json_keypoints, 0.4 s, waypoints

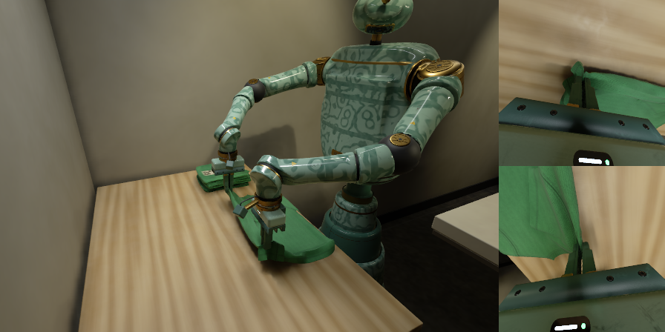R 545 -121 81, 1 0 -100, 100 -7 1, 5. L 565 202 77, 1 -1 -100, -7 -100 1, 3. Base. Camera 858 704 560, -40 -82 -40, -90 43 0
{"right": {"points": [544.3, -121.1, 200.8, 533.1, -120.6, 80.7, 557.7, -122.3, 80.9]}, "left": {"points": [563.9, 202.9, 197.3, 564.0, 190.3, 77.3, 565.6, 213.7, 77.2]}, "base": [0.0, 0.0, 0.000]}

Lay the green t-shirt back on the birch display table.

{"right": {"points": [542.9, -120.5, 201.3, 531.3, -120.1, 81.1, 558.1, -121.8, 81.5]}, "left": {"points": [562.4, 203.1, 197.9, 563.5, 192.4, 78.0, 564.8, 212.3, 77.8]}, "base": [40.6, -2.7, 0.000]}
